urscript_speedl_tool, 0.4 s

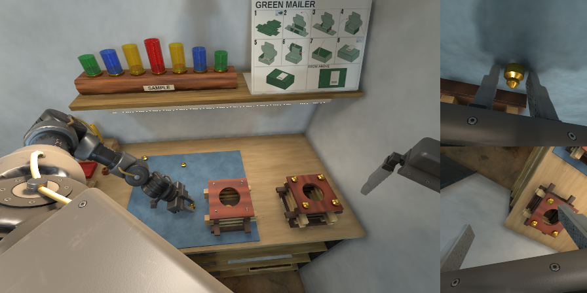R 320 294 137, 0 100 0, -73 0 68, 110. L -124 734 358, 51 86 4, -9 0 100, 35. Base. Head 32 46. Camera 762, 0 72 70, 100 0 0

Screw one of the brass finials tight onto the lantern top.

speedl(in_tool([0.000, 0.000, 0.000, 0.00, 0.00, 0.00]), a=5) # right
rq_move(0) # right
speedl(in_tool([-0.002, -0.003, 0.008, 0.01, 0.69, 0.00]), a=5) # left
rq_move(175) # left
set_base([0.000, 0.000, 0.000])
set_head([0.00, 0.00])
